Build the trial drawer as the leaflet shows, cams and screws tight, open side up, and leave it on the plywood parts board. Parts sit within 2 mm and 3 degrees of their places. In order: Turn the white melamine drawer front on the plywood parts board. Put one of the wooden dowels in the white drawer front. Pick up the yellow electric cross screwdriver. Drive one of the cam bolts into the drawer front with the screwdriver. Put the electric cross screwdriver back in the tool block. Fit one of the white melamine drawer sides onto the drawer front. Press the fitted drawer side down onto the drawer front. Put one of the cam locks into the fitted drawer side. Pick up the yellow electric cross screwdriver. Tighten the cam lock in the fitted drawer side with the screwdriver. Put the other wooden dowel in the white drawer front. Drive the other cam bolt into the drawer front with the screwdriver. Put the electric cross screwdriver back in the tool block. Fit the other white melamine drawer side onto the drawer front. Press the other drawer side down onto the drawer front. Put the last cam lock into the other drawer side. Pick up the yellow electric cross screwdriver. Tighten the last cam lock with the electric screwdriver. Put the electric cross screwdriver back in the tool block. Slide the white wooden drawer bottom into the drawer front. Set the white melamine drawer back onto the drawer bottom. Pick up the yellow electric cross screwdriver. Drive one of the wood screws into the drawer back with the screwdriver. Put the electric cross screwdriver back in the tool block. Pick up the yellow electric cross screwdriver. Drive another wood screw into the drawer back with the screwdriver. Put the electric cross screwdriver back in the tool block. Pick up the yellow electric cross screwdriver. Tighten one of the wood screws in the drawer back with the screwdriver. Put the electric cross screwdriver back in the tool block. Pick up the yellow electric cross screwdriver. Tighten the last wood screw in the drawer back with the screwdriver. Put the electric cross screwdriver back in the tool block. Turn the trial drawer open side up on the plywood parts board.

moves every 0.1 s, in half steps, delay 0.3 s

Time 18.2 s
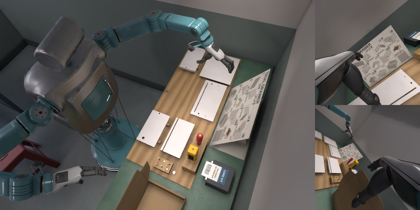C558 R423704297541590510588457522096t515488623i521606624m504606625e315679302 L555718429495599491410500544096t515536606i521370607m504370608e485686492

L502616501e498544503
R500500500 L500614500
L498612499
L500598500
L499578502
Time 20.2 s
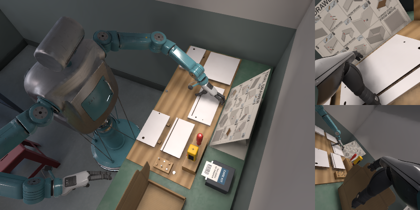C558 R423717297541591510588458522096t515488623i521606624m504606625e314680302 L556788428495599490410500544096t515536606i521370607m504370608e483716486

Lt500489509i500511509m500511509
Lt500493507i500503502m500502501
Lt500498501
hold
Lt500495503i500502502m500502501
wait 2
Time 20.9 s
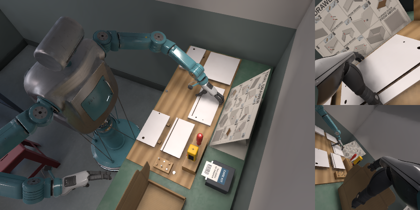C558 R423717297541591510588458522096t515488623i521606624m504606625e314680302 L556788428495599491410500544096t515532611i521376611m504374612e483716486

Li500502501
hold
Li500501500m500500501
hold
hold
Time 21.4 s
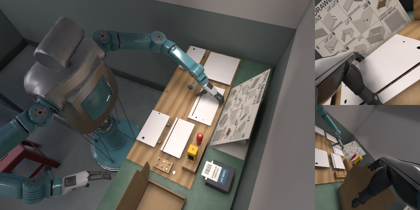C558 R423717297541591510588458522096t515488623i521606624m504606625e314680302 L556788428495599491410500544096t515531611i521378613m504376613e483716486

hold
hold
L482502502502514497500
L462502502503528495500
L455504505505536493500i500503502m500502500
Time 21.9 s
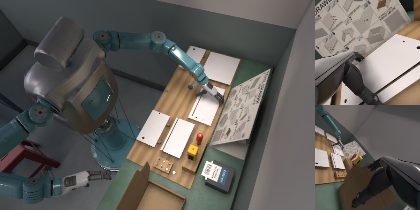C558 R423717297541591510588458522096t515488623i521606624m504606625e314680302 L556788428495599491410499544096t515530612i521378613m504376614e483716486

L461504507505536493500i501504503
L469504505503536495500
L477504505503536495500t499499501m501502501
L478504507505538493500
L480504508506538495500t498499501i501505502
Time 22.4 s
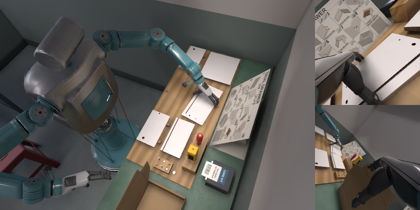C558 R423717297541591510588458522096t515488623i521606624m504606625e314680302 L548788429498600495422501563096t515529613i520376612m504376613e481716493

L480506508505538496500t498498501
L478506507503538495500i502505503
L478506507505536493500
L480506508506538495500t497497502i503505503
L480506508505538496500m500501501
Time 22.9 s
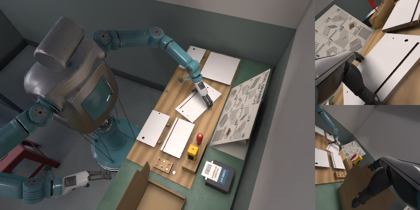C558 R423717297541591510588458522096t515488623i521606624m504606625e314680302 L543788431502600499446502584096t516530613i520377612m504377614e480716496

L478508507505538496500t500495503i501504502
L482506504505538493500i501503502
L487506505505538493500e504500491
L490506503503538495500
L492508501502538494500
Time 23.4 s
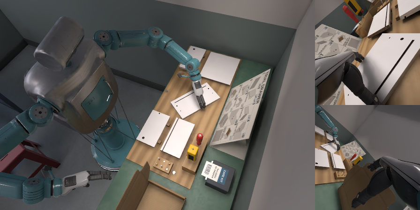C558 R423717297541591510588458522096t515488623i521606624m504606625e314680302 L539788432508600500476502597096t514530613i520377613m504378614e479718498

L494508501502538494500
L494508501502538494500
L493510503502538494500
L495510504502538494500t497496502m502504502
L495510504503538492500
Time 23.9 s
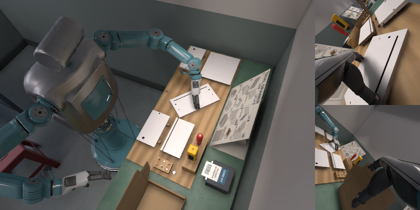C558 R423717297541591510588458522096t515488623i521606624m504606625e314680302 L537787433515599496508503600096t519529614i519377613m503375614e479719496

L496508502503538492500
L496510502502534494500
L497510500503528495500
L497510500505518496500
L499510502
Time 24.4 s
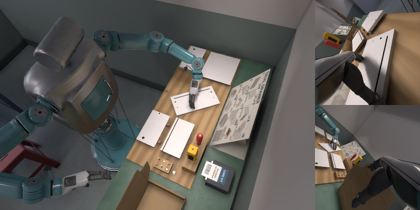C558 R423717297541591510588458522096t515488623i521606624m504606625e314680302 L536787433519598489539503592096t518527614i519377613m503376614e480721490

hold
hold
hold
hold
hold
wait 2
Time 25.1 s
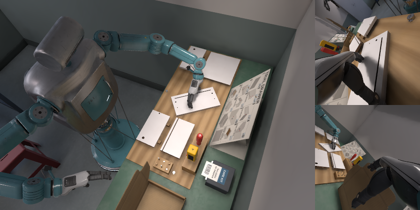C558 R423717297541591510588458522096t515488623i521606624m504606625e314680302 L536787433519597486549503587096t518527615i519377613m503377614e481721487

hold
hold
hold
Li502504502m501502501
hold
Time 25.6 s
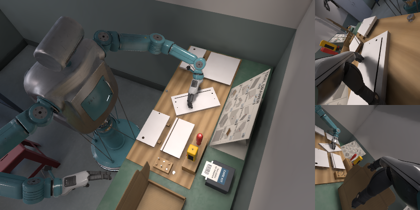C558 R423717297541591510588458522096t515488623i521606624m504606625e314680302 L536787433519597486549503587096t517526615i519377613m503377614e481721487

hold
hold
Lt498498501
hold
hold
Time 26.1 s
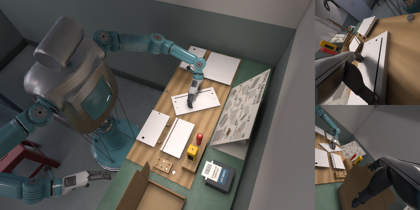C558 R423717297541591510588458522096t515488623i521606624m504606625e314680302 L536787433519597486550503587096t517526615i519377613m503377614e481721487

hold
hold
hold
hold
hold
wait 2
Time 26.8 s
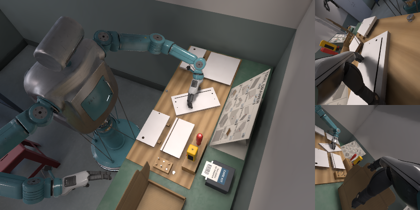C558 R423717297541591510588458522096t515488623i521606624m504606625e314680302 L536787433519597486550503587096t517526615i519377613m503377614e481721487

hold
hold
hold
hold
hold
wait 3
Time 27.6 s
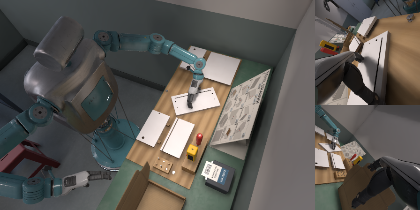C558 R423717297541591510588458522096t515488623i521606624m504606625e314680302 L536787433519597486550503587096t517526615i519377613m503377614e481721487

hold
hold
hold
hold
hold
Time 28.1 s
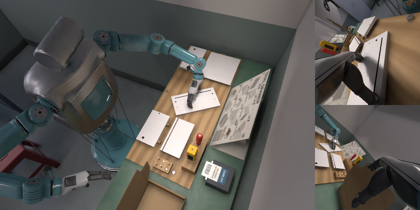C558 R423717297541591510588458522096t515488623i521606624m504606625e314680302 L536787433519597486550503587096t517526615i519377613m503377614e481721487

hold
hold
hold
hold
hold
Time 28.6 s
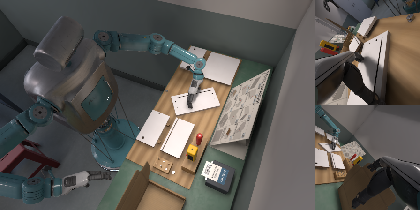C558 R423717297541591510588458522096t515488623i521606624m504606625e314680302 L536787433519597486550503587096t517526615i519377613m503377614e481721487

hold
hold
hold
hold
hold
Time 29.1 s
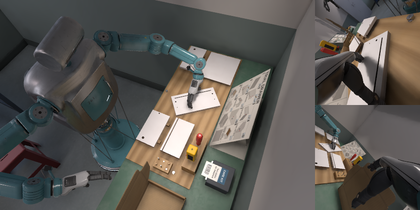C558 R423717297541591510588458522096t515488623i521606624m504606625e314680302 L536787433519597486550503587096t517526615i519377613m503377614e481721487

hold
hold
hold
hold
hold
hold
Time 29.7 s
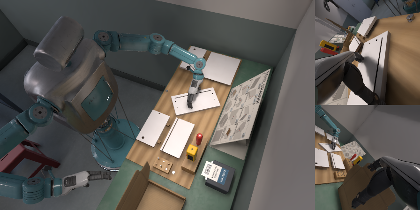C558 R423717297541591510588458522096t515488623i521606624m504606625e314680302 L536787433519597486550503586096t517526615i519377613m503377614e481721487

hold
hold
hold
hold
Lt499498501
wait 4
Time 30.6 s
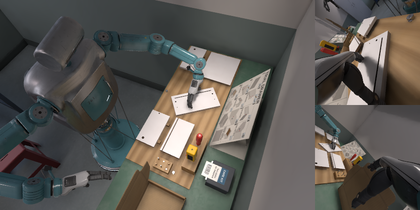C558 R423717297541591510588458522096t515488623i521606624m504606625e314680302 L536787433519597486550503586096t516526615i519377613m503377614e481721487

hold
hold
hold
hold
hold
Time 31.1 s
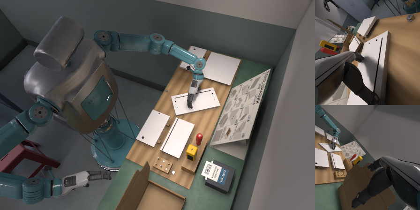C558 R423717297541591510588458522096t515488623i521606624m504606625e314680302 L536787433519597486550503586096t516526615i519377613m503377614e481721487

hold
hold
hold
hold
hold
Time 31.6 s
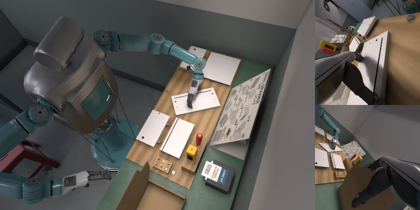C558 R423717297541591510588458522096t515488623i521606624m504606625e314680302 L536787433519597486550503586096t516526615i519377613m503376614e481721487

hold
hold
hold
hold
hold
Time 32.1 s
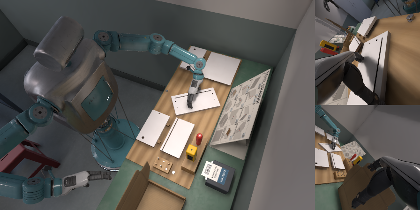C558 R423717297541591510588458522096t515488623i521606624m504606625e314680302 L536787433519597486550503586096t516526615i519377613m503376614e481721487

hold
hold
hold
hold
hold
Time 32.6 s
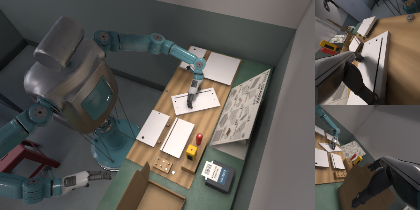C558 R423717297541591510588458522096t515488623i521606624m504606625e314680302 L536787433519597486550503586096t516526615i519377613m503376614e481721487

hold
hold
hold
hold
hold
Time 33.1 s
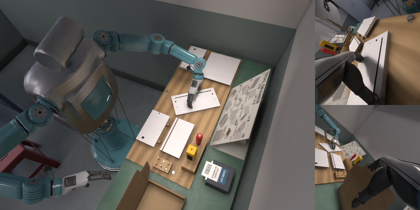C558 R423717297541591510588458522096t515488623i521606624m504606625e314680302 L536787433519597486550503586096t516526615i519377613m503376614e481721487

hold
hold
hold
hold
hold
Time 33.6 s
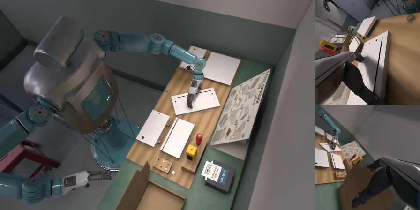C558 R423717297541591510588458522096t515488623i521606624m504606625e314680302 L536787433519597486550503586096t516526615i519377613m503376614e481721487

hold
hold
hold
hold
hold
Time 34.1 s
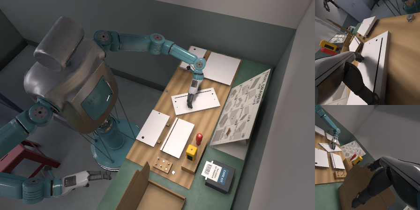C558 R423717297541591510588458522096t515488623i521606624m504606625e314680302 L536787433519597486550503586096t516526615i519377613m503376614e481721487

hold
hold
hold
hold
hold
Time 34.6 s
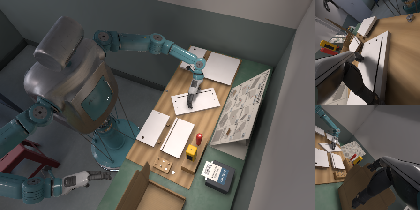C558 R423717297541591510588458522096t515488623i521606624m504606625e314680302 L536787433519597486550503586096t516526615i519377613m503376614e481721487

hold
hold
hold
hold
hold
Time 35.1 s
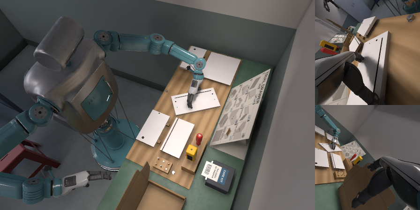C558 R423717297541591510588458522096t515488623i521606624m504606625e314680302 L536787432519597486550503586096t516526615i519377613m503376614e481721487

hold
hold
hold
hold
hold
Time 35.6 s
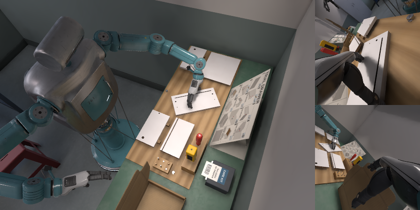C558 R423717297541591510588458522096t515488623i521606624m504606625e314680302 L536787432519597486550503586096t516526615i519377613m503376614e481721487

hold
hold
hold
hold
hold
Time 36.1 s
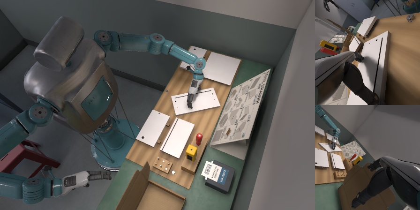C558 R423717297541591510588458522096t515488623i521606624m504606625e314680302 L536787432519597486550503586096t516526615i519377613m503376614e481721487

hold
hold
hold
hold
hold
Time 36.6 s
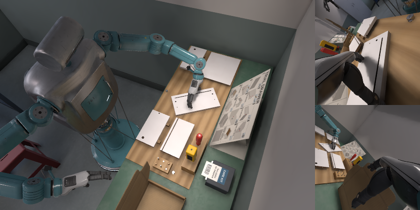C558 R423717297541591510588458522096t515488623i521606624m504606625e314680302 L536787432519597486550503586096t516526615i519377613m503376614e481721487

hold
hold
hold
hold
hold
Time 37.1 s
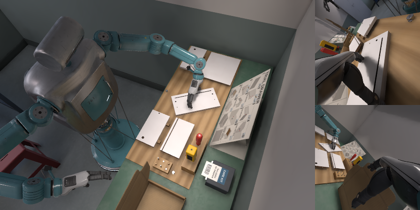C558 R423717297541591510588458522096t515488623i521606624m504606625e314680302 L536787432519597486550503586096t516526615i519377613m503376614e481721487

hold
hold
hold
hold
hold
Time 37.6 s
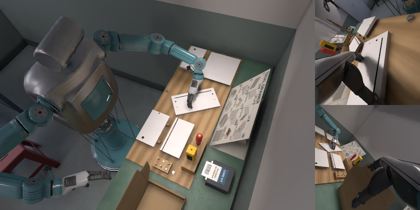C558 R423717297541591510588458522096t515488623i521606624m504606625e314680302 L536787432519597486550503586096t516526615i519377613m503376614e481721487

Lt499502499i502501500m501500499
Lt499507495i502496497m501496496
Lt499510492i502494495m501494494
Lt500508493i502494495m501494495
Lt500505495i502496496m500495496
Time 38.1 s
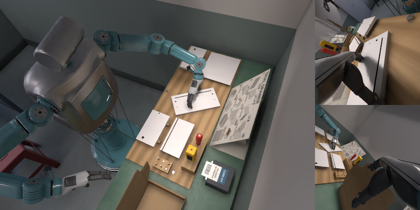C558 R423717297541591510588458522096t515488623i521606624m504606625e314680302 L536787433519597486550503586096t516526615i519377612m503376614e481721487

Li502497498m500498499
hold
L500496500
L500480500
L502458501i500501501
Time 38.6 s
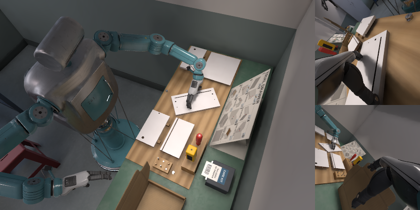C558 R423717297541591510588458522096t515488623i521606624m504606625e314680302 L536788433519597488551501586096t515536607i521369606m504369607e481721487

L503436500i499502501
L501432498502492501500e505464528
L498460489501464508500e497474535
L496490482504436515500
L495504479504422518500
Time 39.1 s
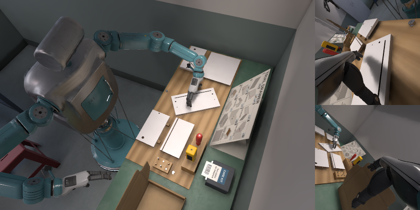C558 R423717297541591510588458522096t515488623i521606624m504606625e314680302 L536780433520597488551500586096t515536606i522369606m504369608e481717490

L498504479503420517500
L498502482500420517500
L499502487496420517500
L500500493491420516500e496482519
L501500498490420515500
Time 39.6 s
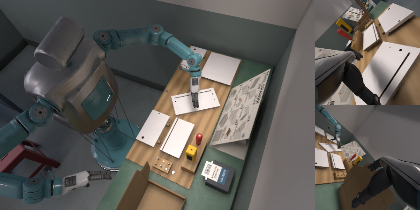C558 R423717297541591510588458522096t515488623i521606624m504606625e314680302 L535776429511599501499499600096t515536606i521370607m504369608e480713499

L501500498490418515500
L500500500491418513500
L500500500491418509500
L502500501494418505500
L503500500496418502500
